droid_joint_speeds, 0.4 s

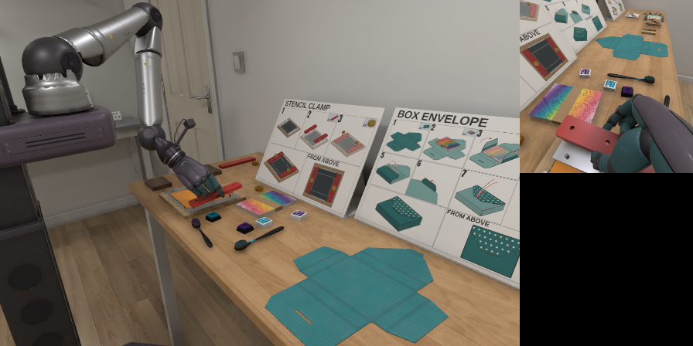R joints -34 72 -16 131 49 -43 89, 388 -55 57, 55 4 -83, 2 -100 -4, 19, tips 16 23 124, 15 70 125, 7 44 65, -10 42 57, -21 42 52. Torso joints 817. Base. Camera -11 -924 419, 51 80 -32, 83 -55 -8

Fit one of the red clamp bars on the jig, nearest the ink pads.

[-0.04, -0.04, -0.01, -0.02, 0.08, 0.10, -0.11, 0.95, 0.000, 0.000, 0.000, 0.000, 0.000, 0.000, 0.000, 0.000, 0.000, 0.000, 0.000, 0.000, 0.000, 0.000, 0.000, 0.000, 0.000, 0.000, 0.000]
